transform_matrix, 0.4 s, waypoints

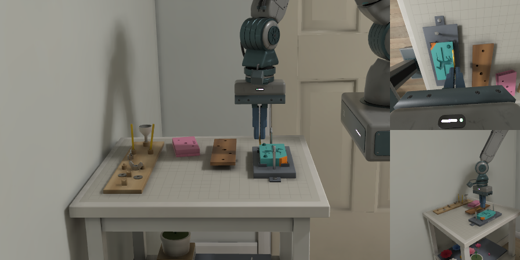R 406 199 890, 1 0 -100, 100 0 1, 3. Base. Camera 439 1438 1242, 9 -96 -26, -100 -8 -4
matrix: 0.001 1.000 0.011 0.406 1.000 -0.001 0.004 0.199 0.004 0.011 -1.000 0.890; gripper: 0.003
base: 0.000 0.000 0.000

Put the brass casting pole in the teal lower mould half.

matrix: 0.000 1.000 0.006 0.377 1.000 0.000 0.004 0.203 0.004 0.006 -1.000 0.871; gripper: 0.001
